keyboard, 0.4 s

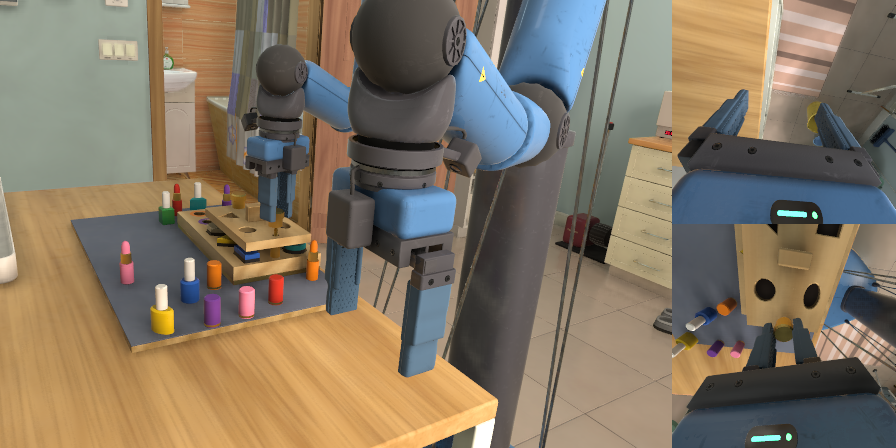R -78 284 877, 0 100 1, 65 0 76, 27. L 49 224 407, 0 100 0, 53 0 -85, 94. Base. Camera 409, 2 32 95, 100 -7 0

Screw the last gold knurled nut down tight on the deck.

R> f8 w1 x5
